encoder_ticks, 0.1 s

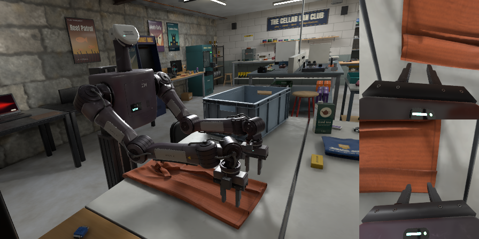R joints 44 -10 -3 55 -31 -100 129, 633 -82 64, 0 0 -100, 100 2 0, 42. L joints 41 -5 -1 61 -16 -102 111, 637 153 67, 0 0 -100, -100 -2 0, 41. Torso joints 666. Base. Camera 901 -694 589, -58 76 -30, 80 59 -8
2547,1934,2018,2669,1691,911,3512,42,2513,1988,2035,2742,1866,887,3313,41,666,0,0,2048

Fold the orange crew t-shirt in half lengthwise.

2548,1929,2024,2682,1695,895,3506,42,2517,1986,2038,2751,1868,874,3310,41,648,0,0,2048
